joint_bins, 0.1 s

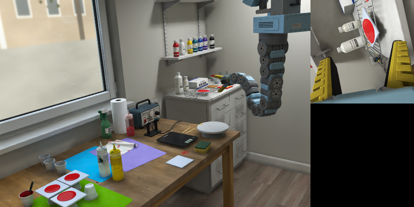R joints -1 1 0 36 21 -26 78, 678 121 223, 87 37 -32, -30 -12 -95, 92. Torso joints 282. Base. Camera -1481 1005 716, 95 -17 -26, -19 -98 -8

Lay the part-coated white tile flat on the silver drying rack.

128 128 128 128 128 128 128 255 128 128 128 128
